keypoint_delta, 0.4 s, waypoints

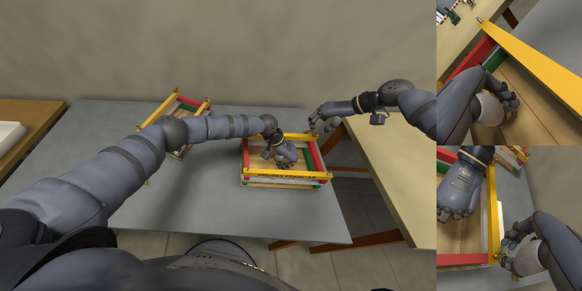R 380 474 422, 0 100 0, -85 0 53, 14, tips 15 33 124, 23 61 126, 6 62 126, -10 40 66, -21 39 60. L 256 596 331, 1 100 0, -95 1 30, 0, tips 15 -42 124, 23 -49 125, 7 -49 125, -10 -43 56, -22 -42 51. Base. Camera 624, 0 81 59, 100 0 0

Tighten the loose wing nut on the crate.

R502522501506500503494500498t500500500i500500500m500500500r500500500l500500500 L497518501498500500498501500t501488496i498506498m499505497r500501501l500500500
